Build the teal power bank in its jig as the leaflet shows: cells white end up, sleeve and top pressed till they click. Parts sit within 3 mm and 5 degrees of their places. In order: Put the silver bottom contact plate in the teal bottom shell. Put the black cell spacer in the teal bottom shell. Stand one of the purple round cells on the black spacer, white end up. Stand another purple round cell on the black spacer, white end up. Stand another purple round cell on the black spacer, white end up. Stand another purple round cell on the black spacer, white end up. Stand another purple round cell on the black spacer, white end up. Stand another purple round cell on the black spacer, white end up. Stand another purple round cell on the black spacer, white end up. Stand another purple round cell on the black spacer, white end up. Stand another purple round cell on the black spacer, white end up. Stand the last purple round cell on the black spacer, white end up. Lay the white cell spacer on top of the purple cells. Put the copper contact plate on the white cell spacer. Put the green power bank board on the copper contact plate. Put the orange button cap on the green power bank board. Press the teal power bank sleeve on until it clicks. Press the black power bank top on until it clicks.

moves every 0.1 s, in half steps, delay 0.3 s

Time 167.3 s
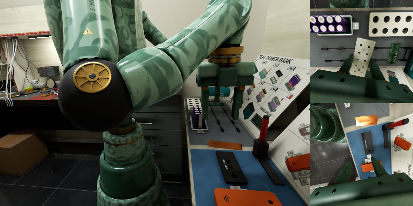C519 R537545342500600500599500486057e482515303 L570565434500600500542500591046e525512492

L459500468499556502500
L459500468500558500500
L459500470500558500500
L459500470502556501500
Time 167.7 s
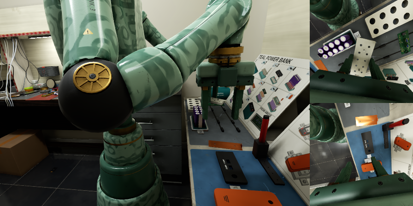C519 R537545342500600500599500486057e482515303 L561564428500600499577500564046e524514490

L459500468502556501500
L459498468499556502500
L465500474499548502500
L472502479500538500500e493508486
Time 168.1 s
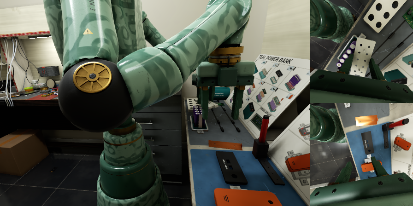C519 R537545342500600500599500486057e482515303 L552564420500600500597500524046e524515488

L482504486500524500500e492508488
L490506494500514500500
L494506498
L498504499
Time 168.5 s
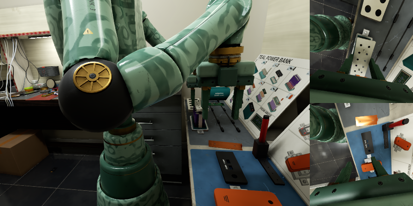C519 R537545342500600500599500486057e482515303 L545565415499600500600501490046e523516484

L500502500
hold
hold
hold
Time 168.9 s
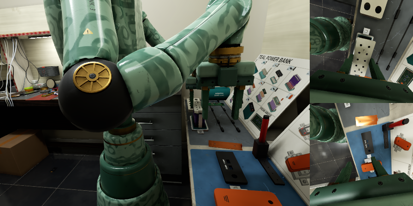C519 R537545342500600500599500486057e482515303 L544566414499600500599501486046e522516483

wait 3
L500502500
L502506501500502500500
L502508501
L500508500
L498508499
L499510502
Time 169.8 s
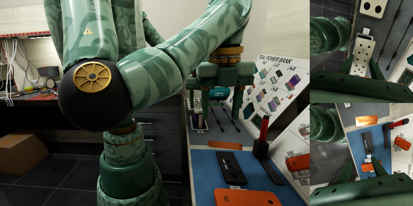C519 R537545342500600500599500486057e482515303 L544567414499600500599501486046e522517483

L499510502
L500508500
L498506499
hold
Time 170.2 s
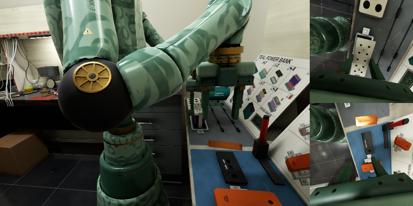C519 R537545342500600500599500486057e482515303 L544569414499600500599501485046e521517483

hold
hold
L500502500500500500510
hold
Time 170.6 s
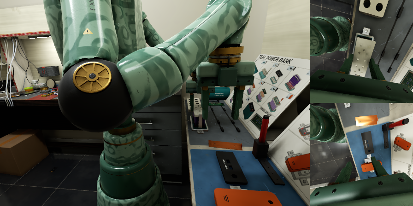C519 R537545342500600500599500486057e482515303 L544570414499600500599501486046e521518483

hold
hold
R507502505500502500497 L501488503
R519508517 L502468505500498500500
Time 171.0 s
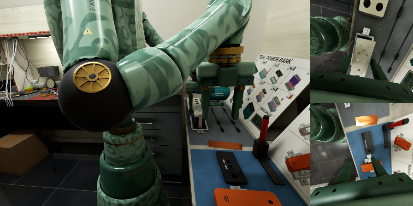C519 R537545342500600500599500486057e482515303 L544570414499600500599501485056e521518483

R535518530500504500492 L513460521500484500500
R549532542500508500500 L532464548500462500500
R558542553501508498488 L543476568500446500493
R565546558501508498500 L548488577500440500500e498488551
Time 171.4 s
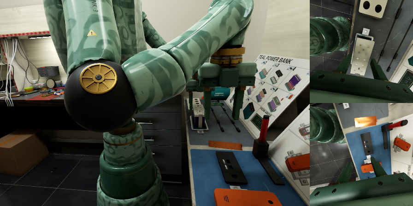C519 R539546344500600500599500485054e485516305 L544567415499600500599500486056e522517484

R567548558499510497491 L549496575500440500490e493492547
R568550559499510497500 L549498575500438500500e492490544
R564546555501508498493e532524594 L549500575500440500493
R554540547501506498500e521520594 L548500577500440500500
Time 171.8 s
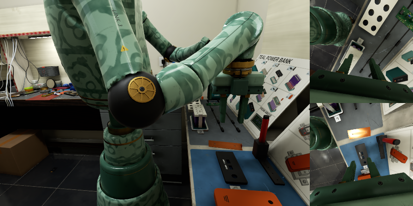C519 R552554354499600500598501479034e494522317 L553562428500600499597500522049e523513494

R539530536499504497500e514512571 L548498577500440500492
R523522523 L549498575501440498500
R510514508501502498500 L547502574501440498495
R504508502501502498500 L549508575500440500500
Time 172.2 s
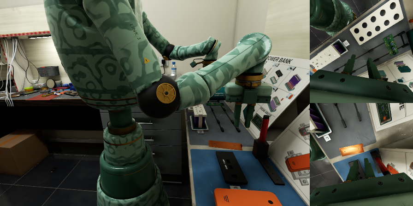C519 R566565366499600500596501473018e502526337 L564562445500600499577501564035e522511503

R500504500 L543526568500446500500
L537552557501456498500
L525562539501470498500
L508552516501486498500
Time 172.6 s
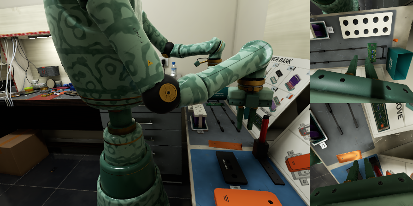C519 R569568369499600500596501472018e503527343 L574562459500600500544500590022e521508510

L501532503
hold
L498502499
R500500500
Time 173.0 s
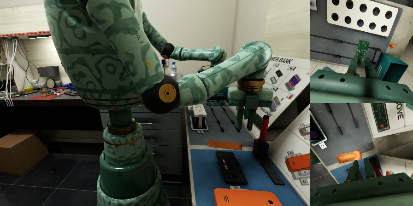C519 R569569369500600500596500471018e503527343 L581574471500600500515500599022e520510508

hold
hold
R497514501e490508518
R497528503e482514533
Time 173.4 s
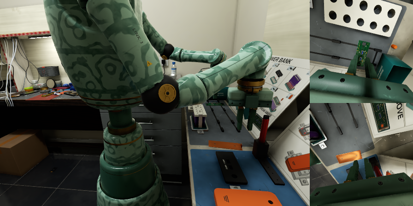C519 R569569369500600500596500472018e503527343 L581576470500600500515500599022e519510508

R495540502e482512533 L500500500
R498542499
R498534499
R500522500
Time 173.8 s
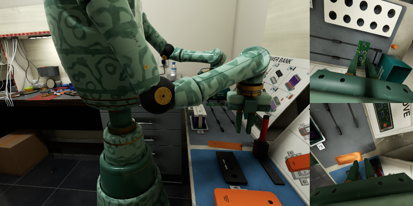C519 R569573369500600500596500472018e501529347 L581576470500600500516500599022e519511508

R500510500
R498506499
R500502500
hold
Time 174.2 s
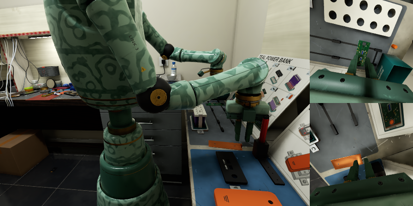C519 R568580369500600500596500472018e499530351 L581576470500600500516500599022e519510508

hold
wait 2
R498510499
R499520502
R499518502
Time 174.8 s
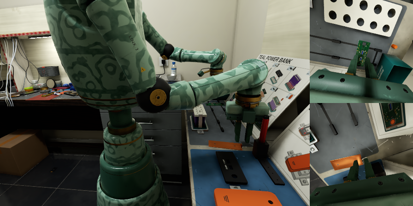C519 R568580369500600500596500471018e499530351 L581576470500600500516500599022e519510508

R500512500
R501508498
R500506500500500500482e497502512
Re497502512
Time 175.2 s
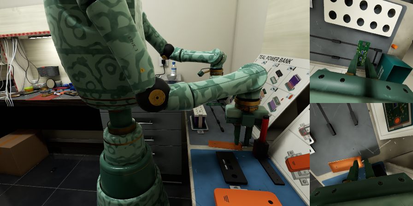C519 R568584369500600500596500471018e498530353 L581576470500600500516500599022e519510508

hold
hold
R498496499
R498480499
